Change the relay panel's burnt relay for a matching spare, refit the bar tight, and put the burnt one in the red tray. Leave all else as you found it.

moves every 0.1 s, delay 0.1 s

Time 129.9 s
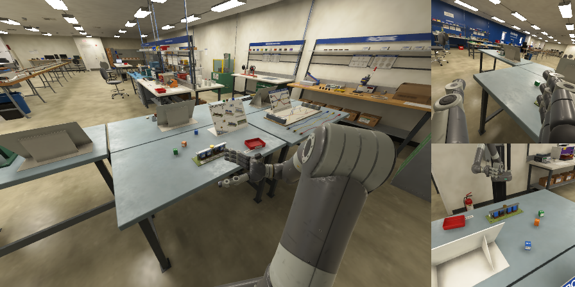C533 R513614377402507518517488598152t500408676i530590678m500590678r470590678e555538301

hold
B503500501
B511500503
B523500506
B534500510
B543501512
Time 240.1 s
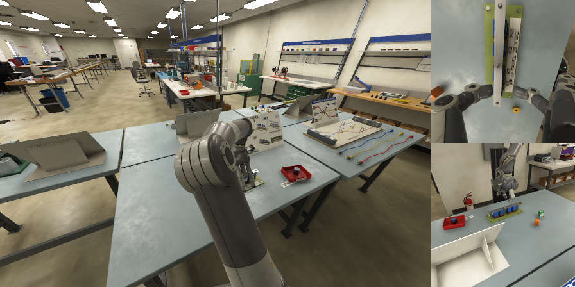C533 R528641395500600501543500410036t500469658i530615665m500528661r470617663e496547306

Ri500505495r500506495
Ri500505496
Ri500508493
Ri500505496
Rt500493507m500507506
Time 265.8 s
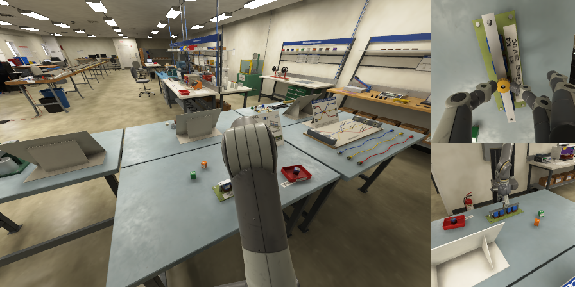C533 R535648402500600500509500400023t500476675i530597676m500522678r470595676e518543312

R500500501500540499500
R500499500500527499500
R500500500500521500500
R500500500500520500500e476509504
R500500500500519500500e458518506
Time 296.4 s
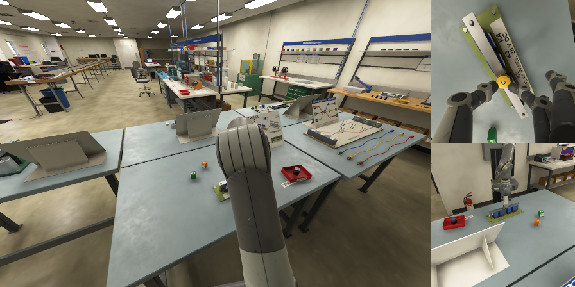C533 R533649403499600500489500401016t500479675i530595676m500518677r470595676e515544312

hold
hold
R501500500500500500500
hold
Rt500521491m500468484
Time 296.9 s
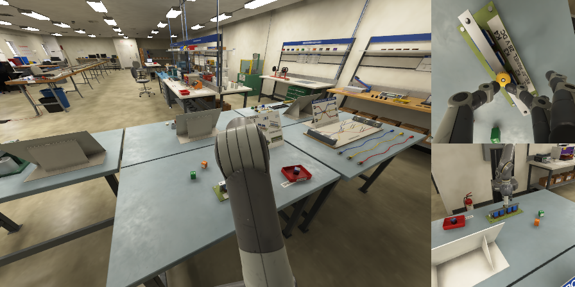C533 R531649403498600500487500401002t500485673i530595676m500511674r470595676e514544312

hold
Rt500513495m500482492r500501500
R510502499t500511496i500502499m500486494r500503499
R509502499t500507498i500505497m500491497r500505497
R511503499t500502499i500507496m500497499r500506496
R516503498500499498500t500483503i500515491m500519505r500514492
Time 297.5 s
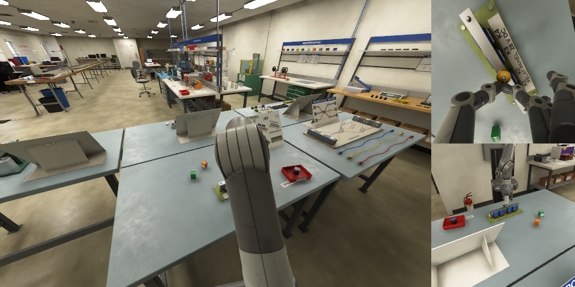C533 R531648403498600500487500401000t500487673i530598675m500505672r470598675e514544312

R518503498t500461504i500520488m500544507r500520488
R518502498t500456502i500517489m500552506r500517489
R518497496t500467500i500513490m500558505r500514489
R517490493t500483499i500508493m500559502
R501476497499495497500m500516499
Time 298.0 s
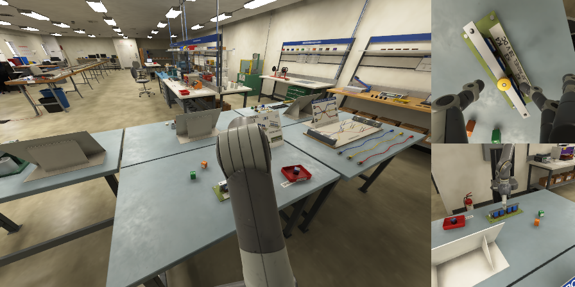C533 R535647403499600500487500401085t500445676i530621660m500554679r470621660e514544312

R496467496499486492500t500498500m500497500
R497467493500476488500m500489501
R499477491501469485500m500492501
R499487490503465482500
R500490488505464482500
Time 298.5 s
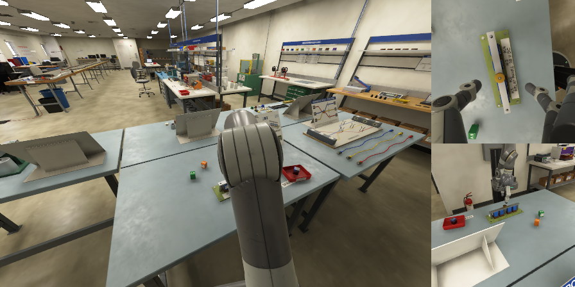C533 R535632399518598505526501403091t500442676i530624657m500557678r470624657e515538302

R501489487508465484500
R502489487510465485500
R502490488512465486500
R502490488513465488500
R503491488514466491500
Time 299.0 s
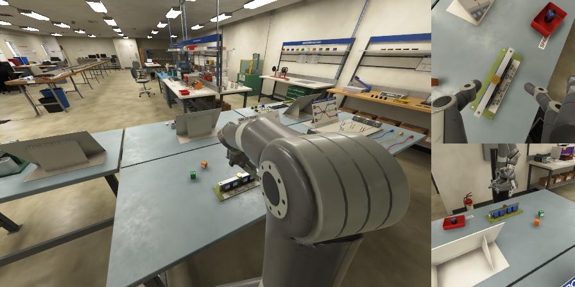C533 R536626394530586541581500441090t500442676i530624657m500556678r470624657e528529278

R503491488514468493500
R503493489513472495500
R501495492510479498500
R501497496506488500500
R501498499503495500500
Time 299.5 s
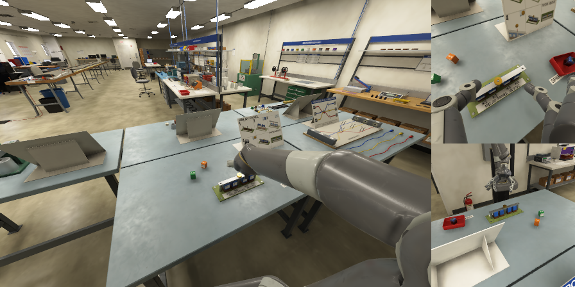C533 R537622389509571569599499488090t500442676i530624657m500556678r470624657e551530256

hold
hold
hold
hold
hold
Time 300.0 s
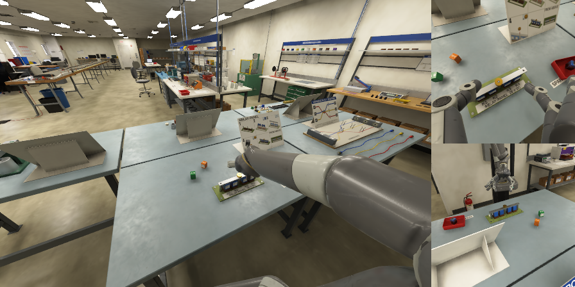C533 R537622389508570571600499490090t500442676i530624657m500556678r470624657e553530253

hold
hold
hold
hold
hold
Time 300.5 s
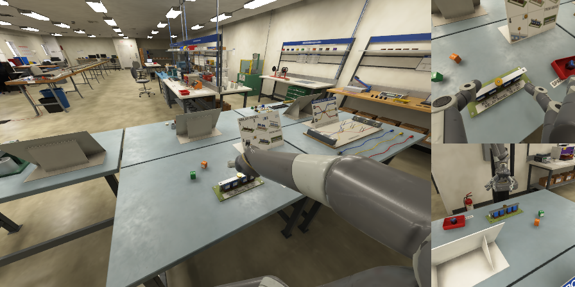C533 R537622389508570571599499490090t500442676i530624657m500556678r470624657e553530253

done
